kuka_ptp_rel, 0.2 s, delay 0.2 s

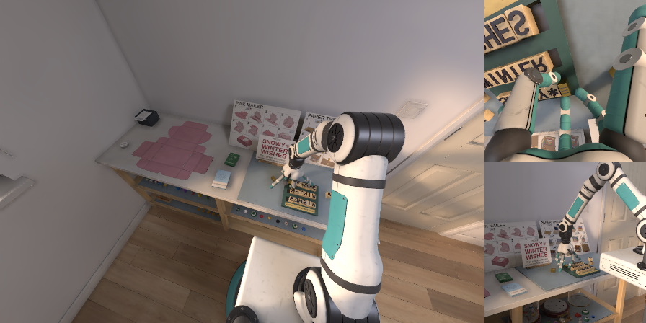R joints -13 38 108 -8 34 1, 557 95 40, 1 -8 -100, 95 32 -1, 36, tips 0 -26 147, 113 -37 129, 15 21 147, -16 21 146, -109 -35 133. Torso joints 688. Base. Camera 15 210 828, 59 19 -78, 30 -95 0

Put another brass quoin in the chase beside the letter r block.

PTP_REL {A1 -1.13, A2 -1.40, A3 -0.11, A4 0.58, A5 1.55, A6 -4.21}
